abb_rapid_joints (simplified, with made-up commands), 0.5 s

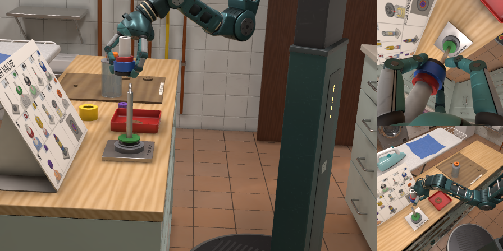R joints -67 9 111 -16 -67 -139, 271 428 209, 0 39 -92, -85 -48 -20, 43, tips 0 -35 152, 16 10 148, -31 18 152. Torso joints 786. Base. Camera -610 1795 618, 43 -84 -32, -88 -46 4
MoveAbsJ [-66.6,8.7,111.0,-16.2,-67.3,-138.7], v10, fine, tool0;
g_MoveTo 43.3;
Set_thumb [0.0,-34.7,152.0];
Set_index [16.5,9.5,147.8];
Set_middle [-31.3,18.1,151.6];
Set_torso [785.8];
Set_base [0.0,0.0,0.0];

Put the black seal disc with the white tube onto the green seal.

MoveAbsJ [-71.2,10.6,109.5,-15.6,-67.6,-139.0], v100, fine, tool0;
g_MoveTo 28.3;
Set_thumb [0.0,-23.2,148.8];
Set_index [16.5,9.1,147.8];
Set_middle [-16.6,9.2,146.8];
